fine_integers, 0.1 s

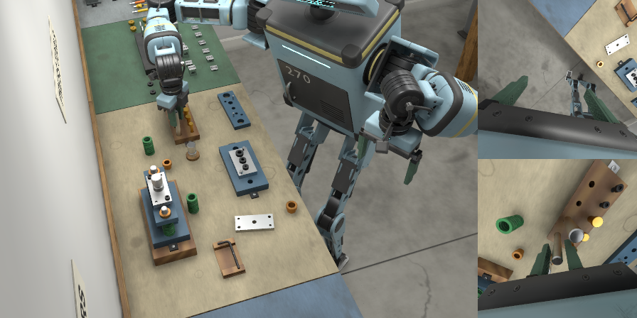R 413 -300 971, 1 -1 -100, -97 -26 0, 28. L 376 398 1204, 0 0 -100, 0 -100 0, 110. Base. Camera 1163 718 2060, -49 -49 -72, -68 74 -4
41271,-30007,97076,24867,-19123,167,2800,37609,39786,120437,31395,9,-34,11000,0,0,0

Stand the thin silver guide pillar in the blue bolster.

41260,-30006,97080,24865,-19123,157,0,37616,39789,120419,31395,9,-38,11000,-7,-6,0
